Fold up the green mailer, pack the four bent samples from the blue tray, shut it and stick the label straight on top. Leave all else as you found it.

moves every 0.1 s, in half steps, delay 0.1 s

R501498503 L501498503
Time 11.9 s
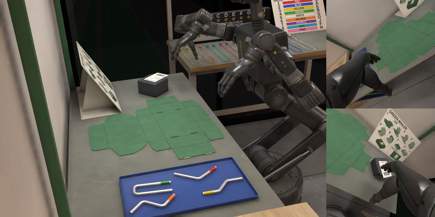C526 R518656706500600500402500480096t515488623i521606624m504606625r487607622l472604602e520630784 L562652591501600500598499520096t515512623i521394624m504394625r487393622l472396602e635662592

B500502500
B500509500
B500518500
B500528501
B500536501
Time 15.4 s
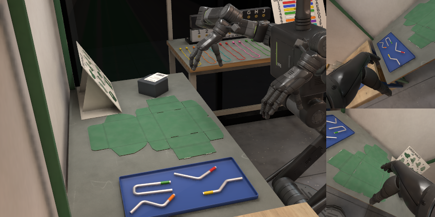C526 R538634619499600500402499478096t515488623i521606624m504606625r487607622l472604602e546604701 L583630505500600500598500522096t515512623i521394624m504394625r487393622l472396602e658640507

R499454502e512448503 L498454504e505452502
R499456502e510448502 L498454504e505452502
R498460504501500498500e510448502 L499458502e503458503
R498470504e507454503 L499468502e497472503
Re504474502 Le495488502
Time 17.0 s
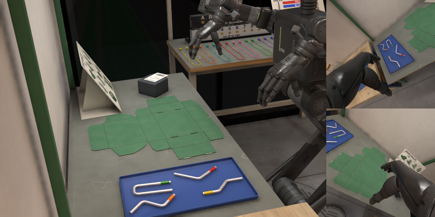C526 R537622619500600501402500478096t515488623i521606624m504606625r487607622l472604602e549588702 L580623508503600503597497523096t515512623i521394624m504394625r487393622l472396602e658627508

L464544541510496493500e472522503
L459548552510496492500e468522503
L455552561510498492500e458522505
L453552569509498491500e455518506
L453554578509500491500e455520508
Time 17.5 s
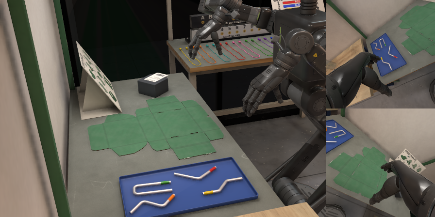C526 R537622619500600501402500478096t515488623i521606624m504606625r487607622l472604602e549588702 L571635519509599511596488525096t515512623i521394624m504394625r487393622l472396602e650632508

L454554587507500490500e450516508
L457550590504500491500e448512509
L459548594502502490500e445506510
L464544593502502492500e447502511
L470540594499504493500e447498511
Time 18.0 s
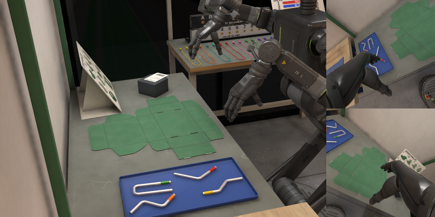C526 R537622619500600501402500478096t515488623i521606624m504606625r487607622l472604602e549588702 L560648540518597515595479524096t515512623i521394624m504394625r487393622l472396602e637635511

L476536590496504494500e448494512
L484532583495504496500e450490512
L488528574494504495500e456488510
L494526566493504497500e459488512
L496520557495502498500e465488510
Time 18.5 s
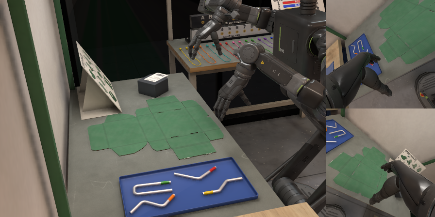C526 R537623619500600501402500478096t515488623i521606624m504606625r487607622l472604602e549588702 L555657560524597510594474522096t515512623i521394624m504394625r487393622l472396602e625634514

L498518547495502498500e469488510
L499514535e477490507
L502506525496502500500e484492506
L501504516e492496503
hold
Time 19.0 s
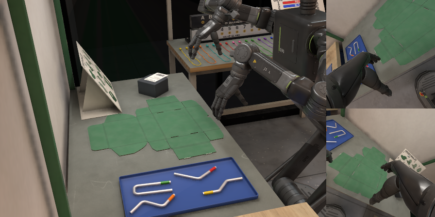C526 R537622619500600501402500478096t515488623i521606624m504606625r487607622l472604602e549588702 L555661568525597506594474521096t515512623i521394624m504394625r487393622l472396602e618631516

hold
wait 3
L505494504
hold
hold
hold
